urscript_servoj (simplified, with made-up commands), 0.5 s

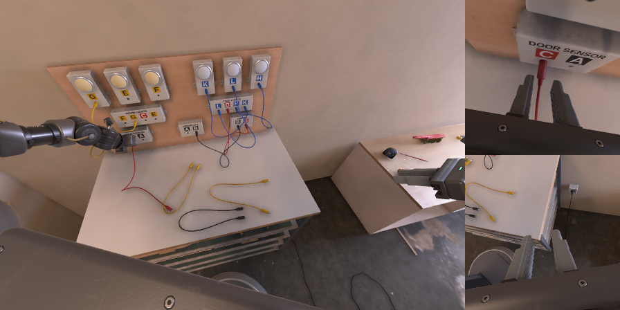R joints 76 82 -72 119 -55 8 82, 488 -389 332, 44 48 -76, 74 -67 0, 25. L joints 79 67 -114 83 -25 -23 122, 588 615 134, 57 24 -79, 39 -92 -1, 25. Torso joints 873. Base. Head 12 50. Camera 127 16 744, 63 14 -77, 21 -98 0
right: servoj([1.3335, 1.4361, -1.2513, 2.0793, -0.9553, 0.1360, 1.4240])
right: rq_move(196)
left: servoj([1.3874, 1.1772, -1.9876, 1.4405, -0.4336, -0.3973, 2.1318])
left: rq_move(198)
set_torso([0.873])
set_base([0.000, 0.000, 0.0000])
set_head([0.2148, 0.8735])

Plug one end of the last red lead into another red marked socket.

right: servoj([1.3331, 1.4333, -1.2520, 2.0742, -0.9560, 0.1368, 1.4217])
left: servoj([1.3290, 1.4955, -2.0350, 1.7936, -0.2093, -0.1401, 1.4448])
set_base([0.000, 0.000, -0.0004])
